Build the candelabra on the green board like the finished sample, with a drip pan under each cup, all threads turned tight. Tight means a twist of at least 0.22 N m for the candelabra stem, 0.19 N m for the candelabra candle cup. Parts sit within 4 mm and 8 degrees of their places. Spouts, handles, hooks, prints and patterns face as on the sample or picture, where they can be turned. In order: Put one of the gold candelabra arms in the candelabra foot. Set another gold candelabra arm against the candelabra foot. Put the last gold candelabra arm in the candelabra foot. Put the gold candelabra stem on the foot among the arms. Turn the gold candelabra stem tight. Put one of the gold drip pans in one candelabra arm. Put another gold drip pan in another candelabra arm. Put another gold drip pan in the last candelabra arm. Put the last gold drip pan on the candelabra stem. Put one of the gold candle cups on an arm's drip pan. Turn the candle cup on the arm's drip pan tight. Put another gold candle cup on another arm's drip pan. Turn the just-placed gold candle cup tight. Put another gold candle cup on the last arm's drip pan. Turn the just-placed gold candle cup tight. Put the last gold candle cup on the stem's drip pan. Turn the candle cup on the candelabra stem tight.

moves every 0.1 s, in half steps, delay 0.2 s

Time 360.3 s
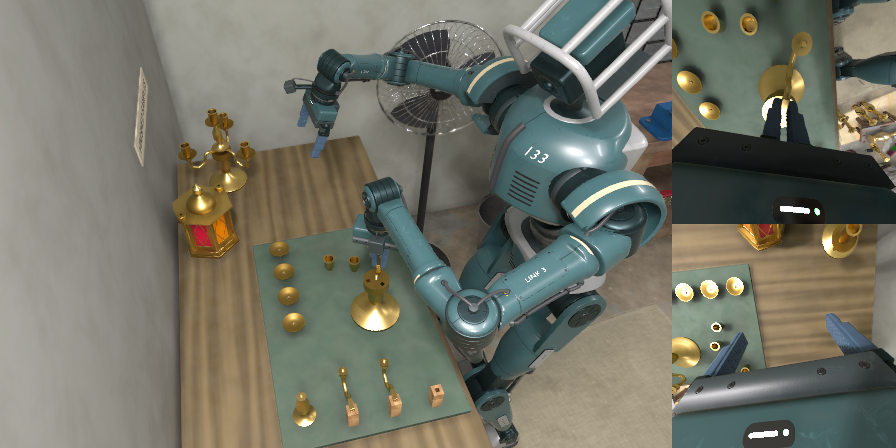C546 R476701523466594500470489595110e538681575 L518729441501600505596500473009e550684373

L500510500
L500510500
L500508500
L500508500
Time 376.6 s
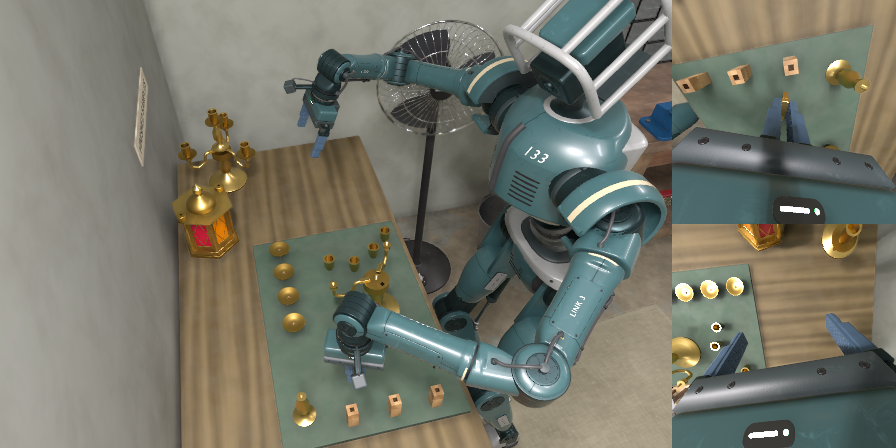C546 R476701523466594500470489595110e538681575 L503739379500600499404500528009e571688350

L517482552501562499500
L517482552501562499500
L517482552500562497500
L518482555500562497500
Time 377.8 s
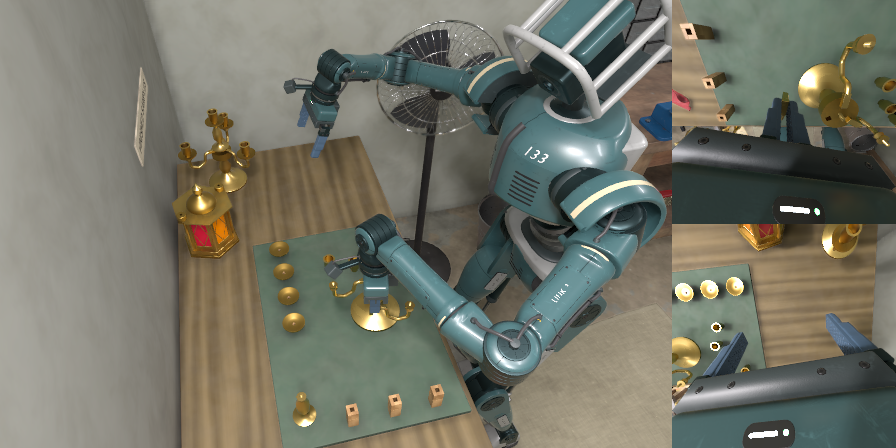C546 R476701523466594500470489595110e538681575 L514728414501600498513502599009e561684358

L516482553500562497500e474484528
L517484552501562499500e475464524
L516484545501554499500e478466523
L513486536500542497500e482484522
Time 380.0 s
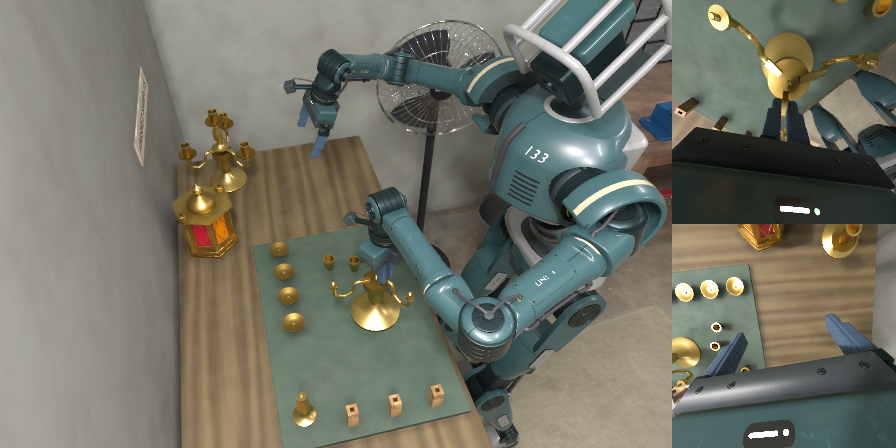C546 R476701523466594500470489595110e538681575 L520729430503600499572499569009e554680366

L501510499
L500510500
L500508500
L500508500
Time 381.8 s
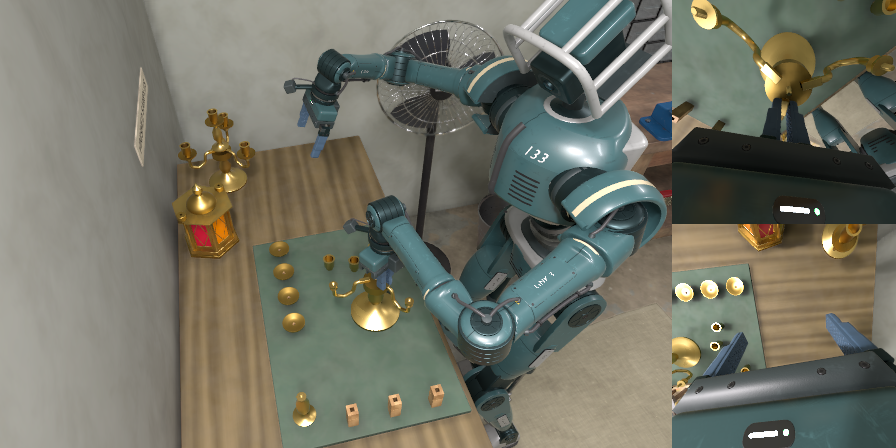C546 R476701523466594500470489595110e538681575 L520734430503600499572499569009e554683366

hold
hold
hold
L500484500
L500466497
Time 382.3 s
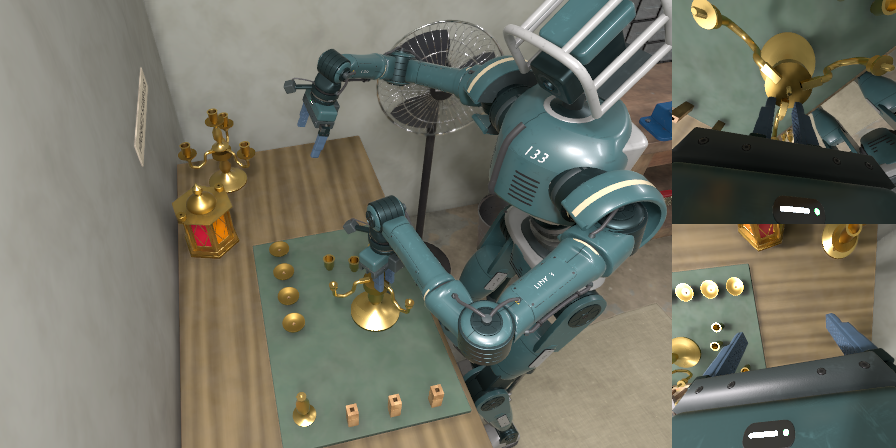C546 R476701523466594500470489595110e538681575 L520734430503600499572499569024e554683366

L490466485500492503500
L478478468497482506530
L464490445497472509500
L451498427499462510500
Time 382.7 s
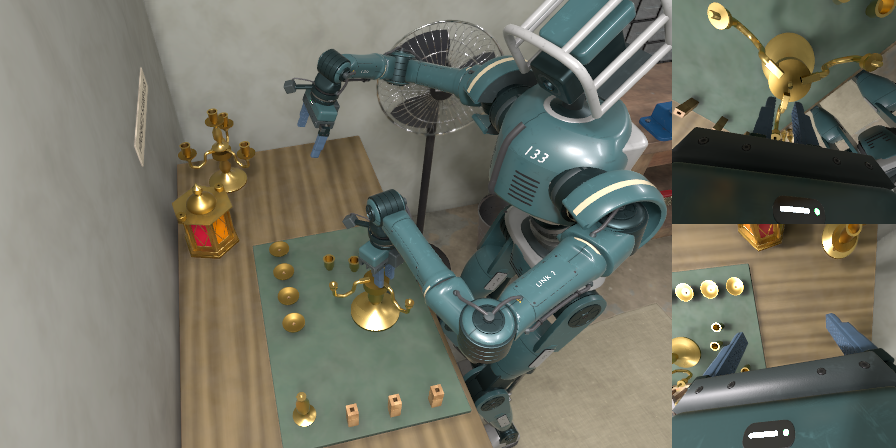C546 R476701523466594500470489595110e538681575 L519729429502600499571500571024e555680365

L445504418500458511500
L442508416500458511500
L443508414500458511500
L443510414502458513500
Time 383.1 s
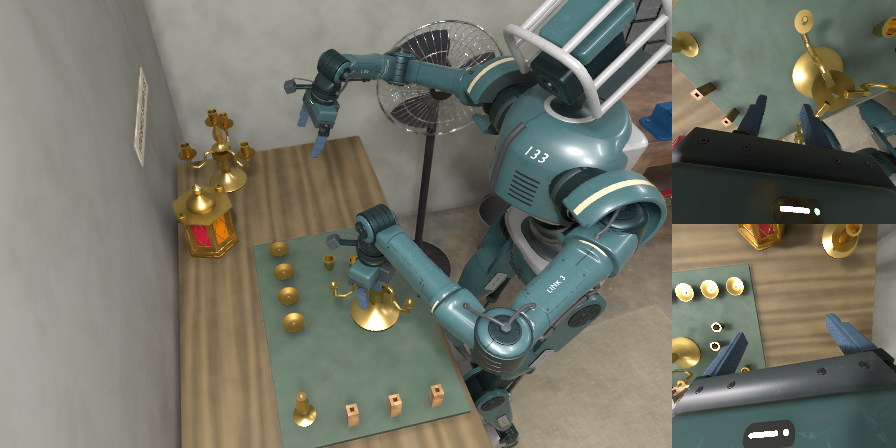C546 R476701523466594500470489595110e538681575 L508728412494600497547505588054e561679357

L445510416502458513500
L443510417503456514500
L442510419503458514500
L442514419505458513500
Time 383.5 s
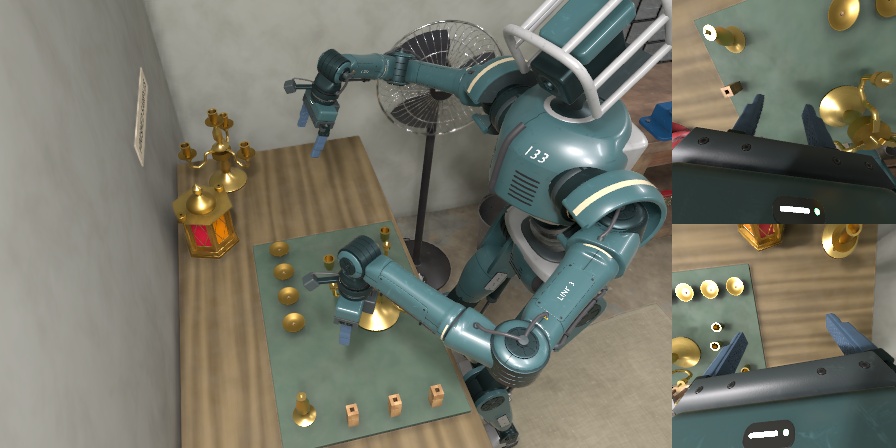C546 R476701523466594500470489595110e538681575 L498730396488599496520506598054e564680354

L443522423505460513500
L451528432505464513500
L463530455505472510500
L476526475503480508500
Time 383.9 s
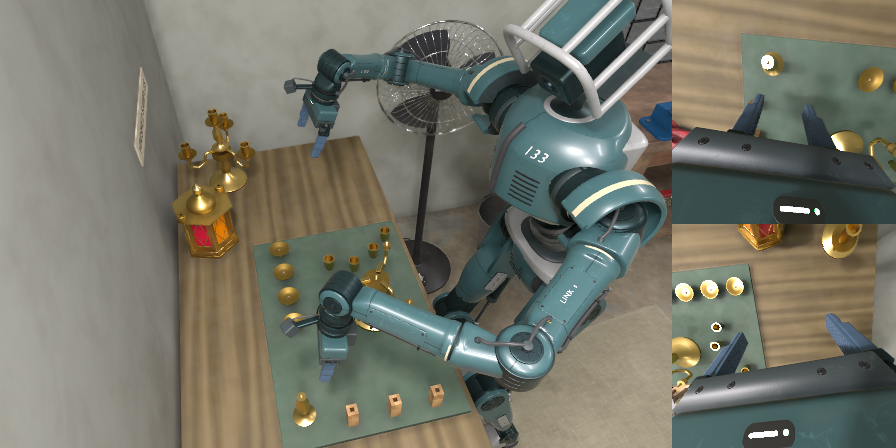C546 R476701523466594500470489595110e538681575 L484734376479598494484503599054e565682353

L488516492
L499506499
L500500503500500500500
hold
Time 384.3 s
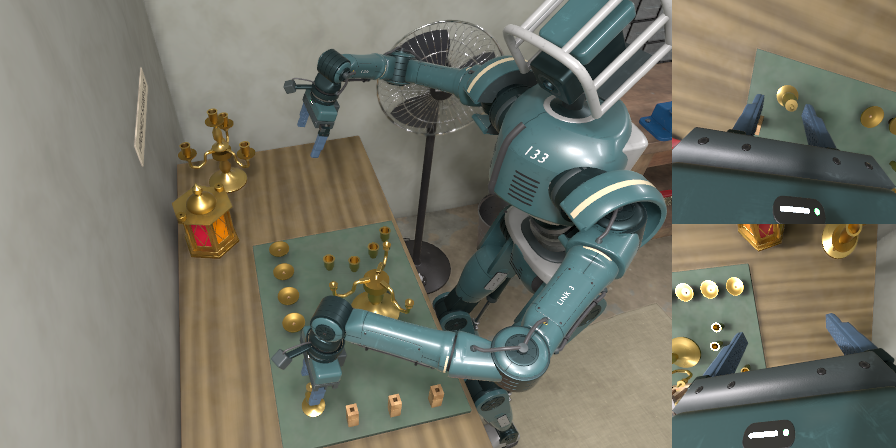C546 R476701523466594500470489595110e538681575 L479738371475597493472500596054e564684354

L500498503
L507486507
L516476515
L529484533501500501500
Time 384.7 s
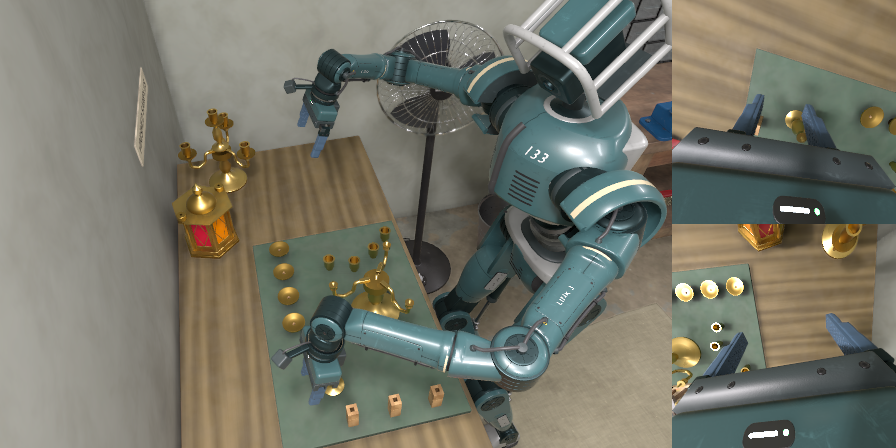C546 R476701523466594500470489595110e538681575 L479738371475597493472500596054e564684354

L541504547
L541516544
L531516531
L515510516500500500500
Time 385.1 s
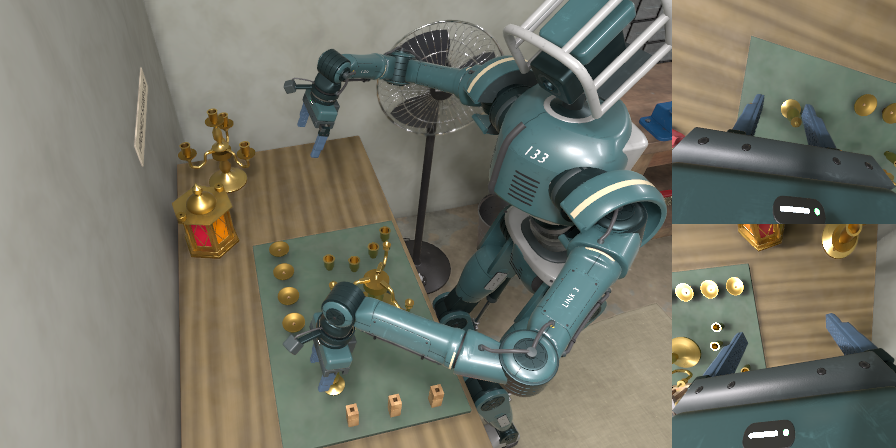C546 R476701523466594500470489595110e538681575 L487737380475597494473499596054e568684351

hold
L500500500
hold
L501500501
L509506511
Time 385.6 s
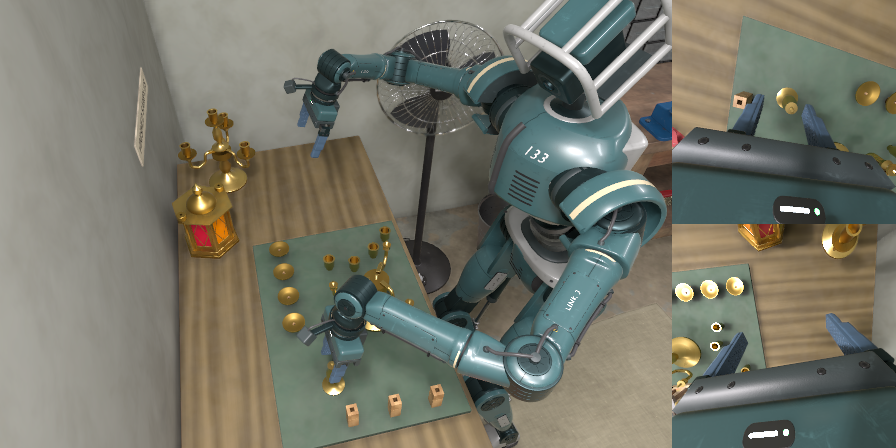C546 R476701523466594500470489595110e538681575 L489738382475597494472499596054e569685351

L518512522
L519518523
L513526518
L500544508501498501500
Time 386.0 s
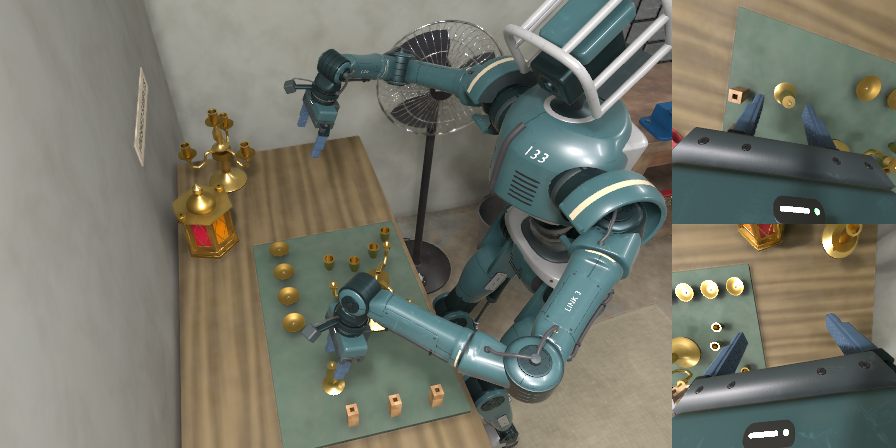C546 R476701523466594500470489595110e538681575 L492740386475597494473499596054e569686350

L490558502
L486564498500500500500
L484558496
L487544496
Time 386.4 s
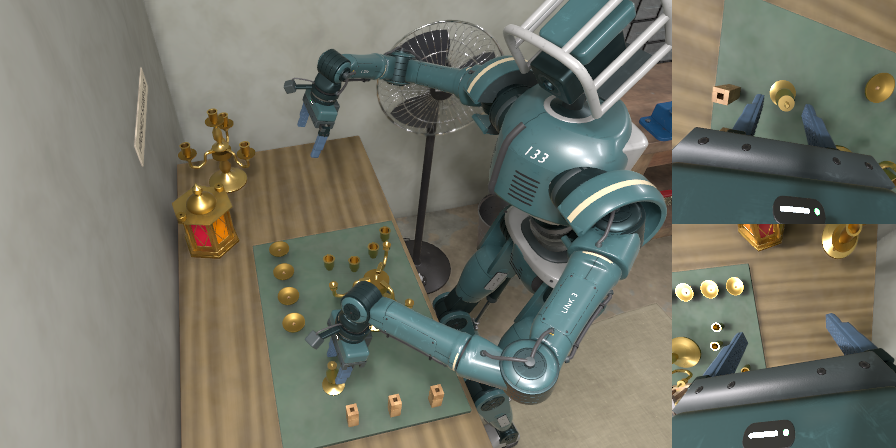C546 R476701523466594500470489595110e538681575 L492750387475597494472498596054e569690352

L493528499
L497514500
hold
L500500500
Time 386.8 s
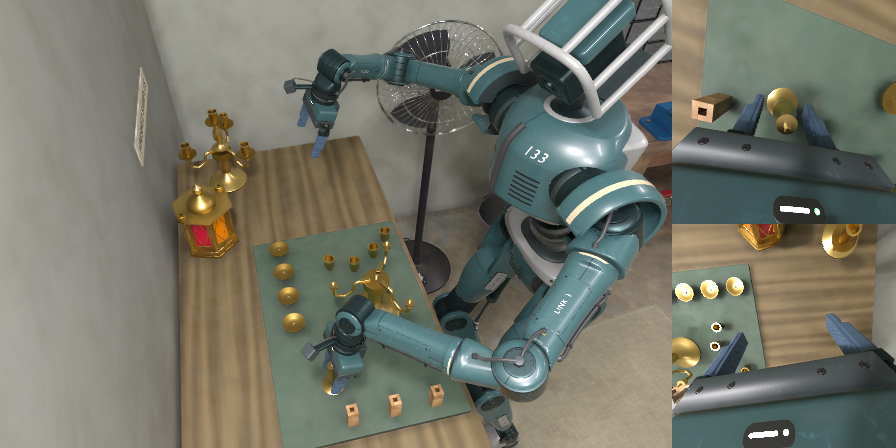C546 R476701523466594500470489595110e538681575 L489759386475597494472499596054e568694355

L500500500500500500462
hold
hold
hold
hold
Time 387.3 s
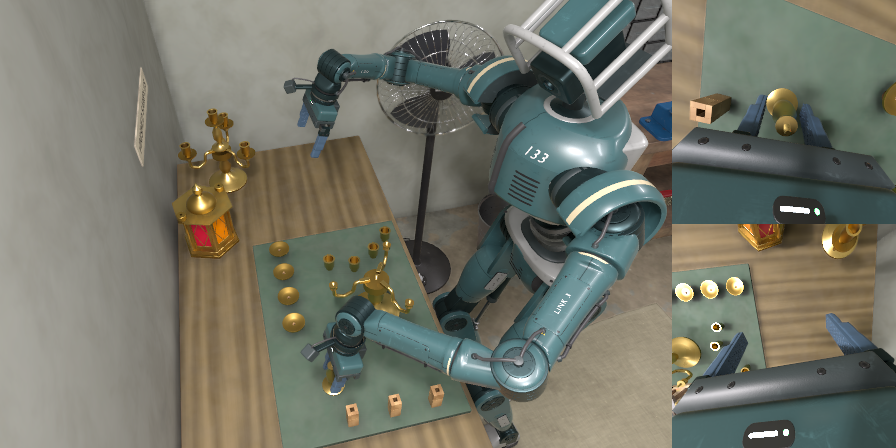C546 R476701523466594500470489595110e538681575 L489759386475597494472499596038e568694355

hold
hold
hold
L504480501500502500500
L512458505500504500500
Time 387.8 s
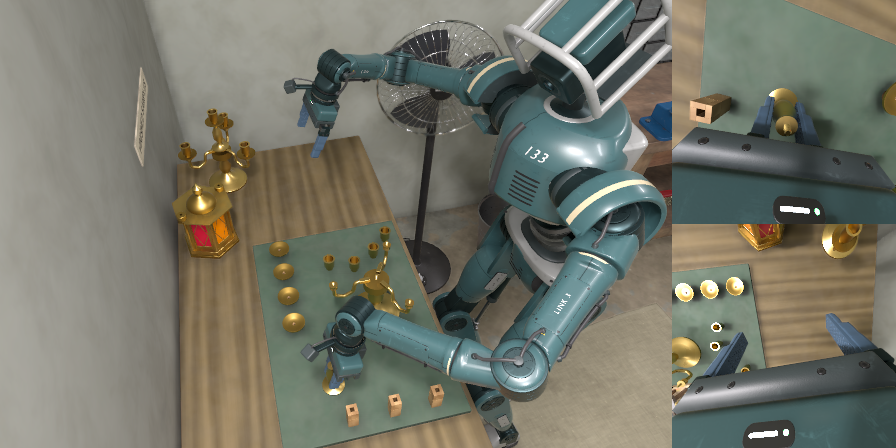C546 R476701523466594500470489595110e538681575 L489759386475597494472499596027e568694355

L519434521500510500500e506468481
L528422537500518500500e505466483
L533420553500522500500e500468489
L536428564500522500500e491470497
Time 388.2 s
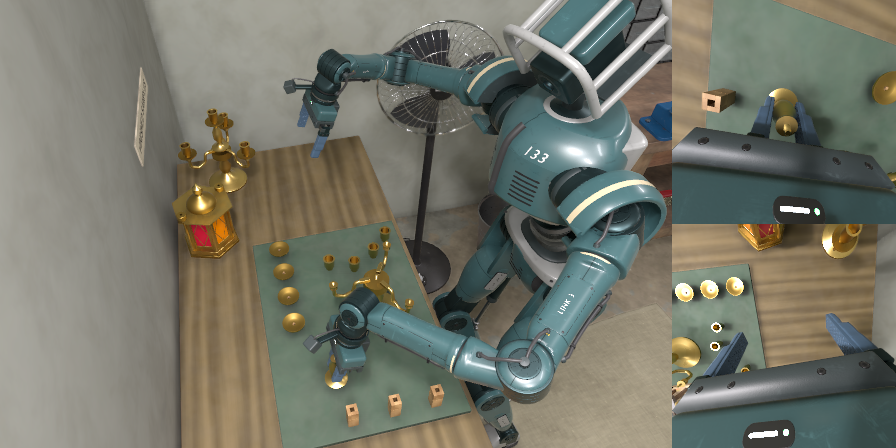C546 R476701523466594500470489595110e538681575 L492751388474597495476498597027e569691352

L537434572500520500500e489478503
L537438578500520500500e481480512
L538440579500522500500
L538442579500522500500
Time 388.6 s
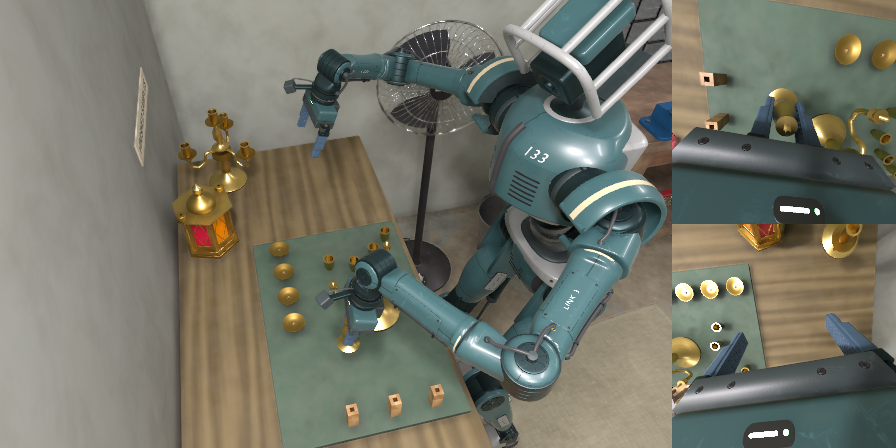C546 R476701523466594500470489595110e538681575 L500734404474596499493499600027e567683352

L537442581500522500500
L535446579500520500500
L535454577501520501500
L534468570501518501500
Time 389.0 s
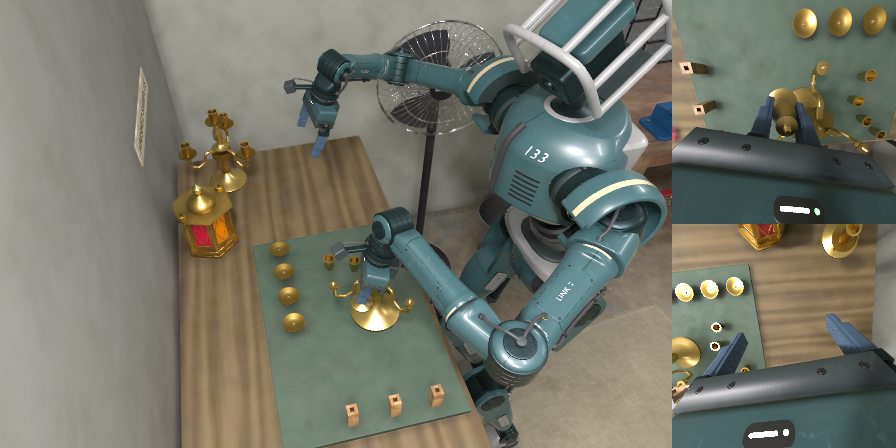C546 R476701523466594500470489595110e538681575 L508722421474596503510499600027e560679357

L524488550500514500500
L514506529500508500500
L505510513
L502504504
